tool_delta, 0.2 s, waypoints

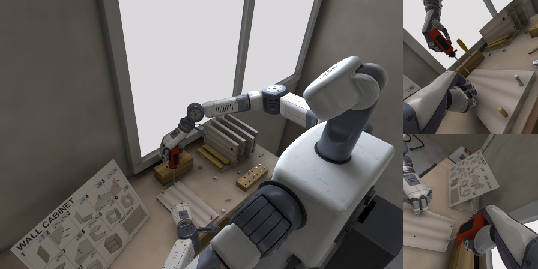R -91 832 841, -2 100 -2, -86 -3 -51, 36, tips 12 23 124, 22 73 125, 4 75 125, -12 69 121, -28 71 109. L -39 997 669, -10 90 42, 21 43 -88, 1, tips 15 -39 124, 24 -56 125, 6 -56 125, -10 -41 66, -21 -39 59. Base. Camera 1031, 2 64 77, 100 -4 0

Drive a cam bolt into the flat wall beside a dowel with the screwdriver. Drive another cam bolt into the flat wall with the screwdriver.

R499499501500499521486t503533487i499483496m500487497r500500500l500500500 L499504508497500501520t499519503m500500500r500500499l500500500 B500499500
